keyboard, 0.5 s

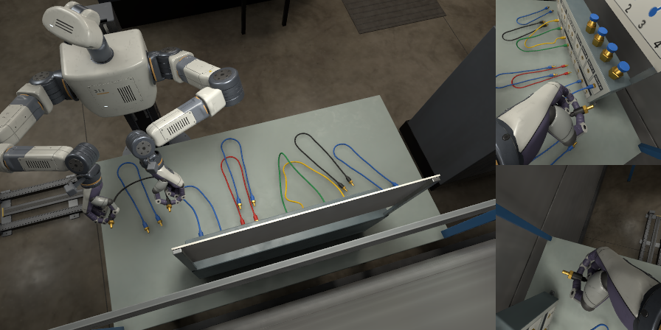R -390 1082 271, 66 61 -43, -75 58 -33, 3, tips 18 33 107, 18 57 109, 6 45 63, -10 43 56, -22 42 51. L -226 1081 319, -21 69 -69, -89 -42 -16, 3, tips 19 -33 106, 18 -57 108, 7 -45 62, -10 -42 56, -22 -42 51. Base. Camera 1350, 2 92 39, 100 -2 0

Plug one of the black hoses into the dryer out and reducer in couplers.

R> w1 x3 L> x3 B 0 91 0.0
